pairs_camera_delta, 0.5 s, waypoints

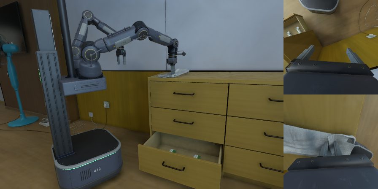R 245 -168 1293, 6 96 26, -40 27 -88, 19. L -191 -295 1549, 5 97 24, -55 -17 81, 110. Camera 921, -5 -97 -24

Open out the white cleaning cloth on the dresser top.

R: position x=-1 y=+1 z=-3 rotation rx=+0.2 ry=+0.1 rz=-0.2 grip=-15 | L: position x=+0 y=+0 z=+0
